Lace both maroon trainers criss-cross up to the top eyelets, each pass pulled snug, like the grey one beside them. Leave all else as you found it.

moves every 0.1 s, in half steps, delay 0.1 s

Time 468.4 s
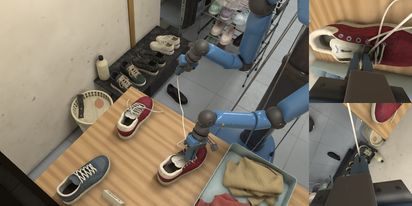C554 R532763489460591513409463483003e621751500 L542784375474589462581542542013e636742406

hold
hold
L500500500500500500487
hold
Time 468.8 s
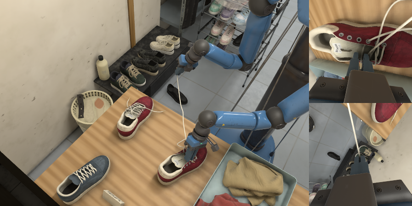C554 R532763489460591513409463483003e621751500 L542784375474589462579542544013e636742406

hold
hold
hold
hold
L502496501
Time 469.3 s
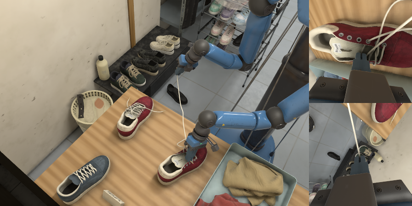C554 R532763489460591513409462483003e621751500 L542784375474589462579542544002e636742406

L505490503
L510484499
L517480491
L516484489
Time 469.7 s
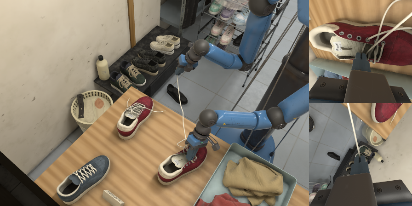C554 R532763489460591513409463483003e621751500 L543782375474589462579542544002e637742406

L509494494
hold
hold
hold
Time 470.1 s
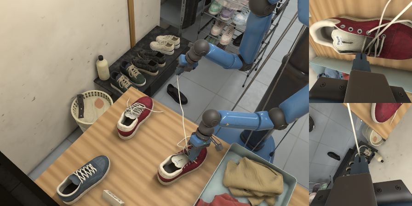C554 R533763489460591513409462483003e621751500 L545780373474589462579542544002e638743406

hold
L525482482490494494500
L552464461478488487500
L568454445477484484500
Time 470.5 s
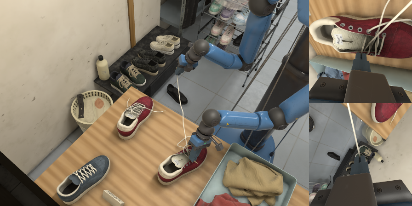C554 R532763489460591513409463483003e621751500 L547779372476588459579542544002e639743406

L577452434480482483500
L579458424488484486500
L579466417498488492500
L578470414505492496500
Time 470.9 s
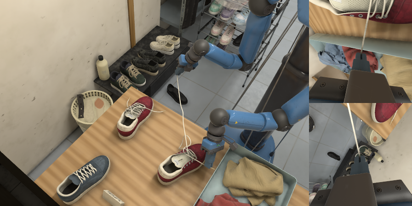C554 R532763489460591513409463483003e621751500 L565768356493583445579539548002e644745403

R498498499 L578476414509496501500
R483496494502494501500 L573476414510500503500
R463494487502488501500 L573478414508500502500
R439490477502482501500 L572478415507500504500
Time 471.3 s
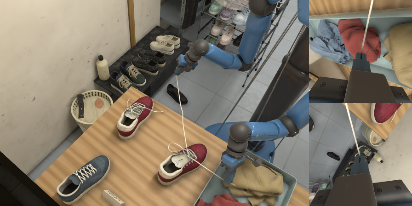C554 R531762489460591513409462481003e620752500 L580763339493586450577536552002e649747398

R417486471502478504500 L573478414504500505500
R404484465502474504500 L573478414501502505500
R399484462501472505500 L573478414501502505500
R404482465503472507500 L570478419499502506500
